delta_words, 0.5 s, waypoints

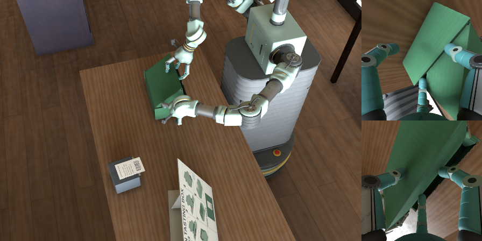R -17 1429 1396, -41 91 -10, 88 42 22, 67, tips 0 -40 147, 37 21 146, -36 21 147. L -14 1504 1209, -15 82 56, -94 -29 18, 91, tips 0 53 146, 46 -26 146, -49 -25 146. Base. Camera 1586, 1 80 61, 100 -1 0

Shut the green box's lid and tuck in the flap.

R right 11 down 34 away 3 tipnear 2 tipleft 7 close 17t500503499i498497500m501498499 L down 9 away 1 tipnear 1 close 4t500500500i500500500m510496502 B500500500
